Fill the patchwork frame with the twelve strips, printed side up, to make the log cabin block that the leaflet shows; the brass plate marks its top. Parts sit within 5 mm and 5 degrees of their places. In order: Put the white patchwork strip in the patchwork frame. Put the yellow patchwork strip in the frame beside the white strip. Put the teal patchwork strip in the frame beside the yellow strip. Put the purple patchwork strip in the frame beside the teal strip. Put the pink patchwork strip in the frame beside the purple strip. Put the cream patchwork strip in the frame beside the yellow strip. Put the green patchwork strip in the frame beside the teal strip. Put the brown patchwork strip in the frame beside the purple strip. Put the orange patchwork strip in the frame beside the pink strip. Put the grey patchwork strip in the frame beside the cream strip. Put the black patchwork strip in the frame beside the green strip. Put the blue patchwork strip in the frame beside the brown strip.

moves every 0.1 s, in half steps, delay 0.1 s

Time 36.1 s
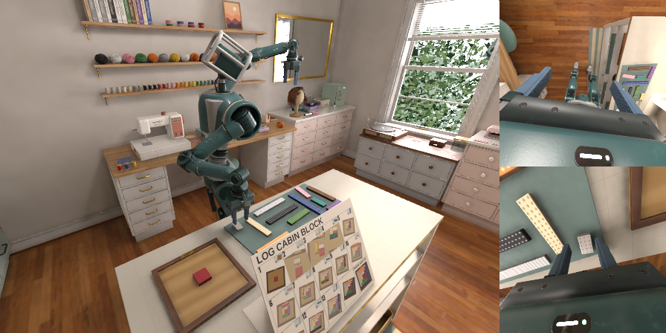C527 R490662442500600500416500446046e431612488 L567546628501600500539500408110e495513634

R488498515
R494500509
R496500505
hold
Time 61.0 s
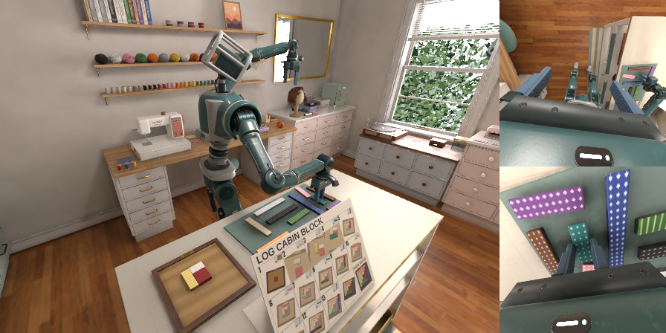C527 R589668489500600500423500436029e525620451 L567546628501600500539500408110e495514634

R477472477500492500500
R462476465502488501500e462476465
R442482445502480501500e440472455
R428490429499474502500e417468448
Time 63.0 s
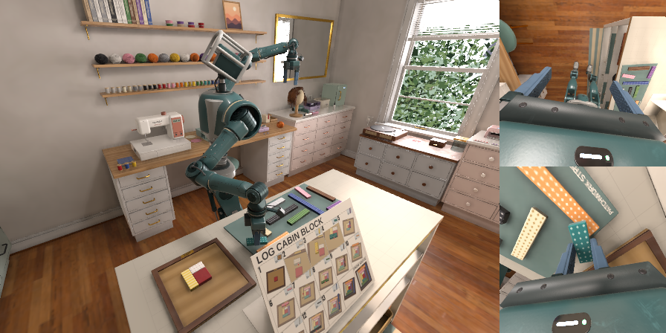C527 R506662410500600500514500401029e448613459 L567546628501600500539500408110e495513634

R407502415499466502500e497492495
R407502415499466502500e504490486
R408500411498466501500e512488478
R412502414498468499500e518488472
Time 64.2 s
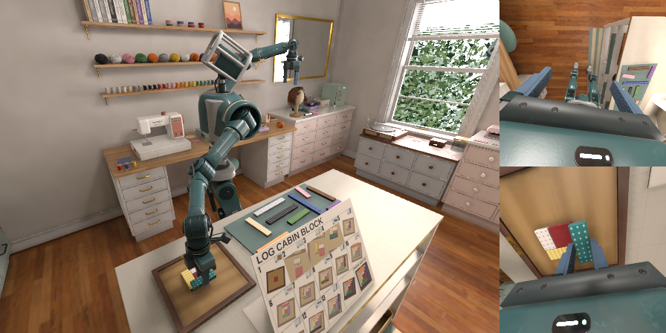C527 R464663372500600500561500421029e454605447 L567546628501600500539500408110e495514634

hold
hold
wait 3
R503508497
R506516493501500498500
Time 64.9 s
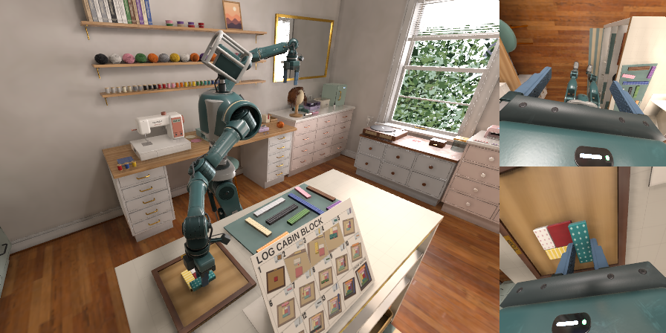C527 R464664372500600500561500421029e455605447 L567546628501600500539500408110e495514634

R504520495
R501520498
R500518500
R500514500
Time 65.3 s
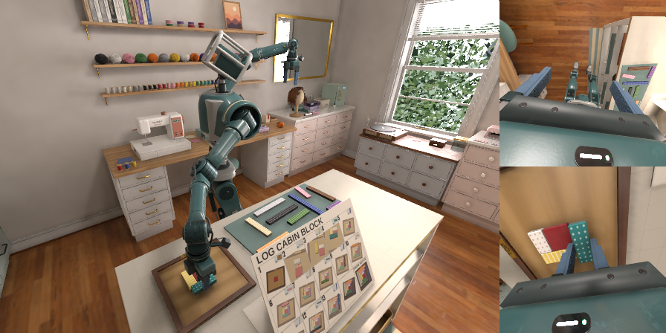C527 R465668371500600500561500421029e457606446 L567546628501600500539500408110e495514634

R499510502
R498508501
R497504503
R499502502
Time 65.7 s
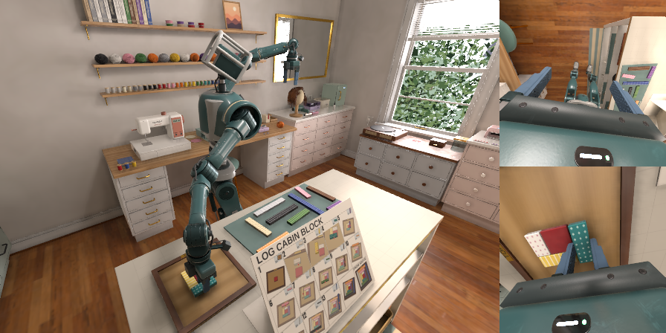C527 R464670371500600500561500421029e457607446 L567546628501600500539500408110e495514634

R499502502
R500504500
hold
R500502500500500500514
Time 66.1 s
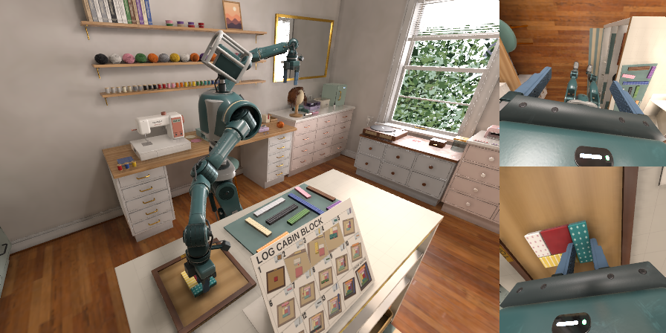C527 R464670371500600500561500421029e457607446 L567546628501600500539500408110e495514634

hold
hold
hold
hold
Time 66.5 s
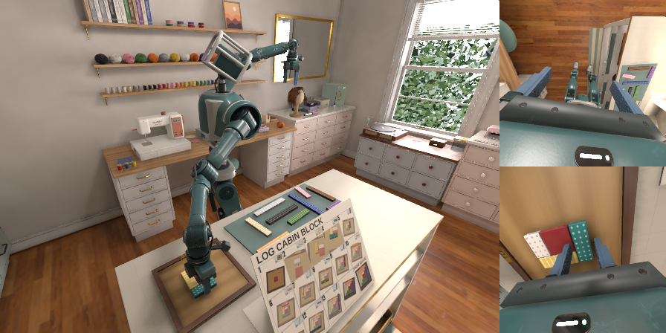C527 R464671371500600500561500421043e457607446 L567546628501600500539500408110e495514634

hold
R502490501
R505480504500500500503
R519474515e488508513
R538474529
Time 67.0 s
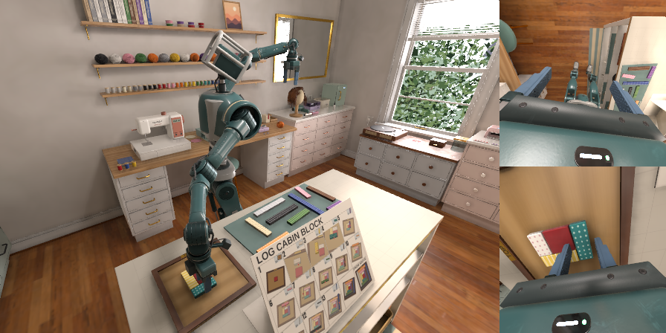C527 R465668372500600500561500421046e456607447 L567546628501600500539500408110e495514634

R564478546
R583482562e486532536
R596486574e497540534
R605492578500502500500e504540530
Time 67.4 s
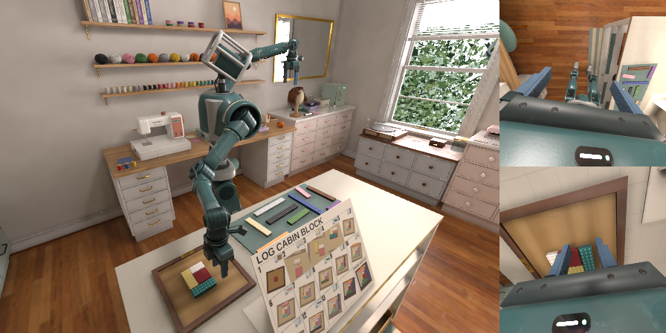C527 R482663385500600499561499421046e452614455 L567546628501600500539500408110e495513634

R610496582e514538525
R610500582e522538518
R608500581e530534512
R610500582e523518498
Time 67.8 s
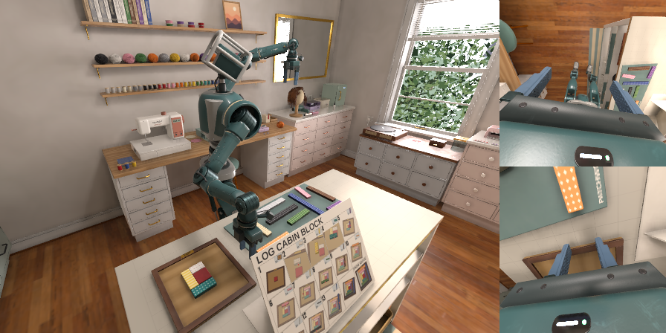C527 R505662402500600499560499420046e456622459 L567546628501600500539500408110e495513634

R610500582502502499500e523502484
R608500581e527498476
R609500579e536492466
R608500581e547492463
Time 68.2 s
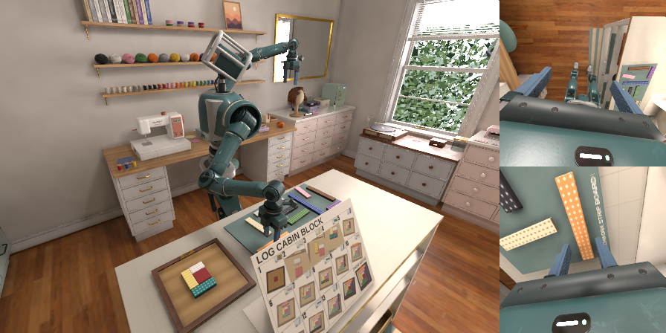C527 R525662418500600499559500420046e460622456 L567546628501600500539500408110e495513634

R608500581e559490458
R610500582e570486455
R608500581500502500500e581484456
R608500581e593476455
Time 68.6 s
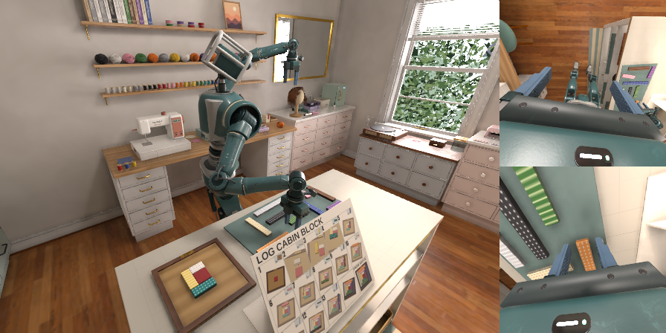C527 R551662437500600500559500419046e477619445 L567546628501600500539500408110e495513634

R606500581e603482466
R608500583
R610500584
R610500584
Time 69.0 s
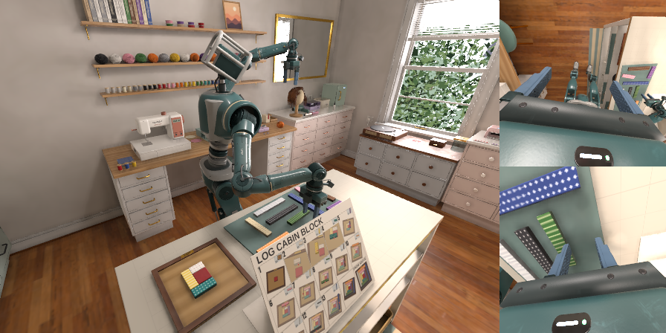C527 R574663455499600499559500419046e501616441 L567546628501600500539500408110e495514634

R608500581e619498528
R608498581e617494536
R598498574e604488537
R585498562
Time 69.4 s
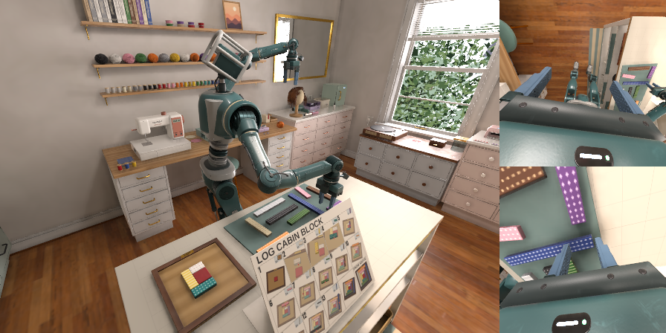C527 R596663471499600499558500419046e526614447 L567547628501600500539500408110e495514634

R567498551
R548500538
R531500523501500498500
R519500515
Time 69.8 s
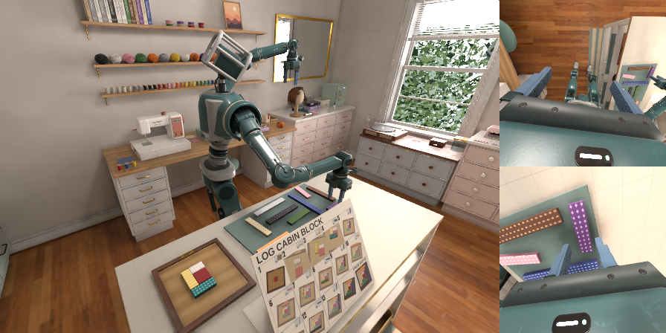C527 R606662479499600500558500418046e535615454 L567546628501600500539500408110e495514634

R511500507
hold
hold
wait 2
R501514498
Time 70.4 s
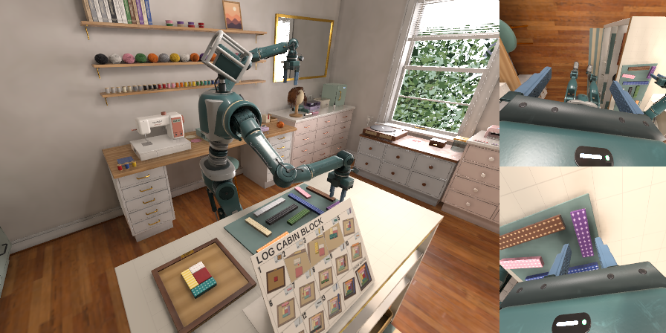C527 R608662480500600500558500418046e538615456 L567546628501600500539500408110e495514634

R501526496500502500500
R501532498
R501530498
R501526498
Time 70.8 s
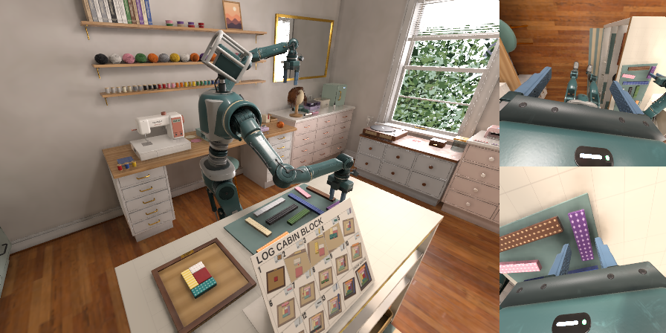C527 R608667480500600500557500418046e537617457 L567546628501600500539500408110e495514634

R500520500
R500514500
R500510500
hold
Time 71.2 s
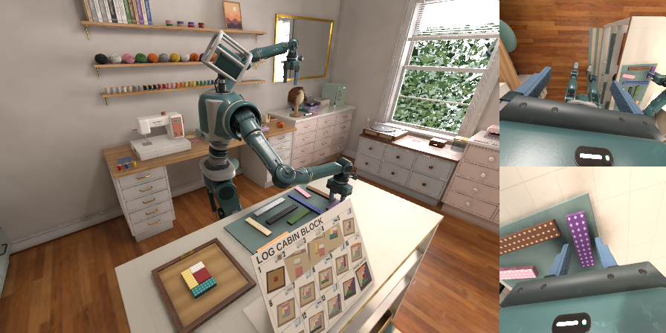C527 R608672480500600500557500418046e537618458 L567547628501600500539500408110e495514634

hold
R500500500500500500477
hold
hold
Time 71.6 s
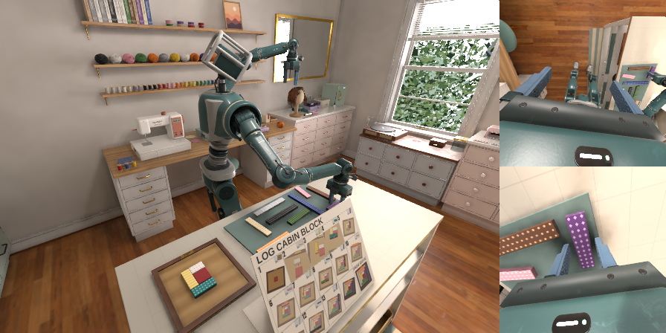C527 R608672480500600500557500418036e537618458 L567546628501600500539500408110e495514634

hold
hold
hold
R500500500500500500493
R500500500500500500504
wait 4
R500490500
R500478500
